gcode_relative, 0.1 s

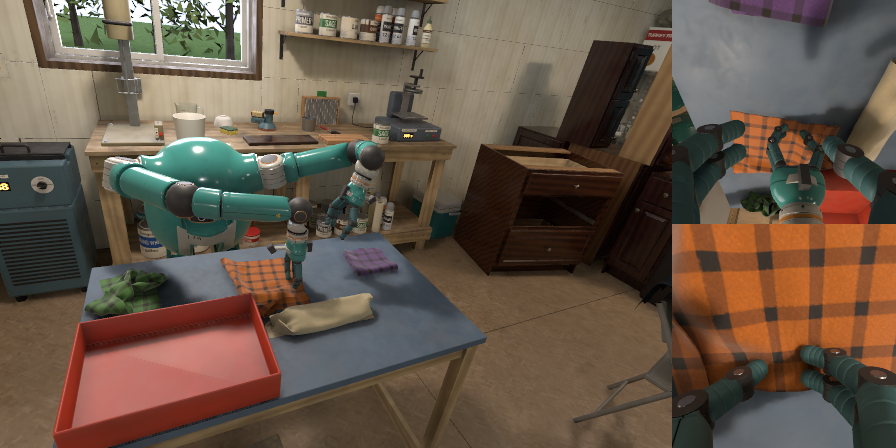R 476 204 17, -3 0 -100, -100 9 3, 28, tips 0 -23 145, 12 22 146, -12 22 146. L 447 344 164, 1 -37 -93, 100 2 0, 67, tips 0 43 146, 12 -41 147, -12 -41 147. Base. Camera 1330 -113 689, -79 40 -46, 40 91 11

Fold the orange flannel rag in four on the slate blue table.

T1 G91 G1 X0.8 Y-0.3 Z0.1 A0.0 B0.0 C0.0 S0.0
T1 M100 (thumb) 0.0 6.9 -3.5
T1 M100 (index) 0.0 -5.5 -2.4
T1 M100 (middle) 0.0 -5.2 -2.4
T2 G91 G1 X0.0 Y0.0 Z0.0 A0.0 B0.0 C0.0 S66.9
